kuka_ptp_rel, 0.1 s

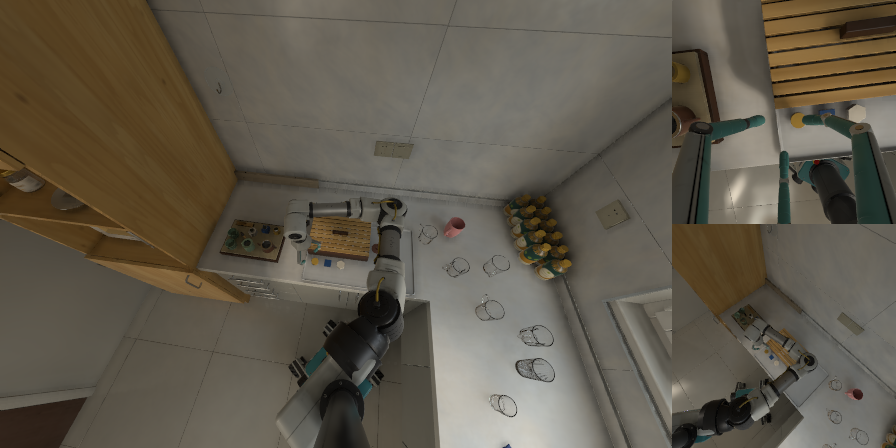R joints 68 62 -69 114 -106 96 50, 445 -265 101, 5 -8 -100, -100 1 -5, 65, tips 0 -39 199, 33 19 199, -34 20 199. Torso joints 365. Base. Head -46 59. Camera 49 -58 1075, 36 -37 -86, -72 -70 0

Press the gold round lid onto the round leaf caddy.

PTP_REL {A1 -0.96, A2 0.39, A3 -0.38, A4 0.45, A5 -1.23, A6 -1.27, A7 -0.31}
GRIP(65.6)
